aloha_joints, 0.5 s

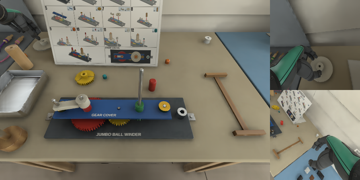R joints 140 90 -74 92 110 -104 -11, 417 -456 305, -5 9 -100, 90 43 0, 39, tips 15 20 125, 24 74 126, 7 74 125, -10 41 66, -22 39 59. L joints 100 49 -73 48 77 -53 35, 767 443 56, 16 -30 -94, -87 -48 0, 43, tips 15 -18 124, 23 -76 126, 6 -76 125, -10 -40 66, -22 -39 59. Torso joints 115. Base. Head 0 34. Camera 220 0 354, 61 0 -79, 0 -100 0
[1.750, 0.856, -1.283, 0.845, 1.339, -0.931, 0.604, 0.45, 0.015, -0.018, 0.124, 0.023, -0.076, 0.126, 0.006, -0.076, 0.125, -0.010, -0.040, 0.066, -0.022, -0.039, 0.059, 2.437, 1.575, -1.290, 1.608, 1.928, -1.812, -0.196, 0.41, 0.015, 0.020, 0.125, 0.024, 0.074, 0.126, 0.007, 0.074, 0.125, -0.010, 0.041, 0.066, -0.022, 0.039, 0.059, 0.115, 0.000, 0.000, 0.000, 0.001, 0.601]

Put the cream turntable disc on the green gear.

[1.734, 0.839, -1.286, 0.826, 1.328, -0.913, 0.624, 0.45, 0.015, -0.019, 0.124, 0.023, -0.076, 0.126, 0.006, -0.076, 0.125, -0.010, -0.040, 0.066, -0.021, -0.039, 0.059, 2.437, 1.574, -1.291, 1.607, 1.928, -1.812, -0.196, 0.41, 0.015, 0.020, 0.125, 0.024, 0.074, 0.126, 0.007, 0.074, 0.125, -0.010, 0.041, 0.066, -0.022, 0.039, 0.058, 0.115, 0.000, 0.000, 0.000, 0.000, 0.601]
